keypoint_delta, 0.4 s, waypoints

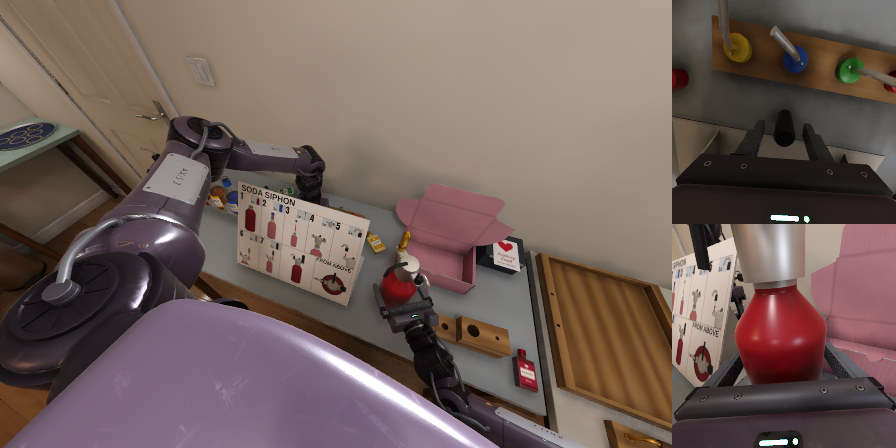R 172 618 260, -21 17 96, 98 0 21, 110. L -85 669 532, 0 100 1, 97 1 -26, 55. Base. Camera 726, 0 79 62, 100 0 0

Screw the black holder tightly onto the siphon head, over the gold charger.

R500499500556501512443501488 L500500501461500509539500488 B500500500
